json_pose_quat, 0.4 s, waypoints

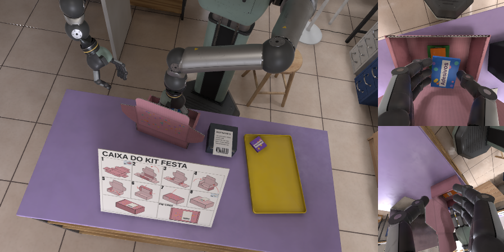R 527 -281 1001, 2 47 -88, -94 30 14, 49, tips 0 -34 145, 23 32 147, 0 32 147, -23 32 147. L 520 -30 942, 0 -2 -100, 0 100 -2, 50, tips 0 42 145, 23 -26 147, 0 -26 147, -23 -27 147. Base. Camera 1018 170 1899, -44 -10 -89, -42 90 10
{"right": {"position": [0.527, -0.281, 1.001], "rotation": [0.148, -0.559, 0.793, 0.192], "gripper": 0.049, "thumb": [0.000, -0.034, 0.145], "index": [0.023, 0.032, 0.147], "middle": [0.000, 0.032, 0.147], "ring": [-0.023, 0.032, 0.147]}, "left": {"position": [0.520, -0.030, 0.942], "rotation": [0.002, 0.000, -1.000, 0.008], "gripper": 0.050, "thumb": [0.000, 0.042, 0.145], "index": [0.023, -0.026, 0.147], "middle": [0.000, -0.026, 0.147], "ring": [-0.023, -0.027, 0.147]}, "base": [0.000, 0.000, 0.000]}

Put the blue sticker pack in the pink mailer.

{"right": {"position": [0.527, -0.280, 1.001]}, "left": {"position": [0.523, -0.049, 0.941], "rotation": [-0.003, 0.033, -0.999, 0.012], "gripper": 0.036, "thumb": [0.000, 0.034, 0.144], "index": [0.023, -0.022, 0.146], "middle": [0.000, -0.022, 0.146], "ring": [-0.023, -0.024, 0.145]}}
